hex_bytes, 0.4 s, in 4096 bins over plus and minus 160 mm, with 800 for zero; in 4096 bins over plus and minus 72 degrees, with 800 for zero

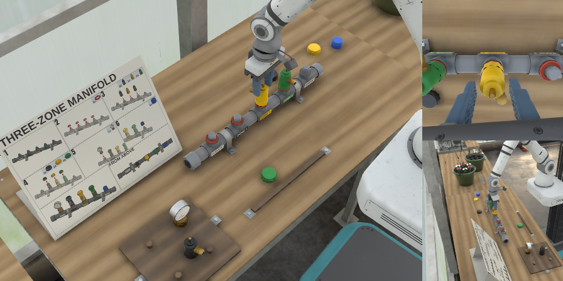R 139 1091 1039, 1 100 0, -67 0 -74, 41. Base. Camera 1228, 0 79 61, 100 0 0

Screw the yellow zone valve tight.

800800800800800807D28800800800
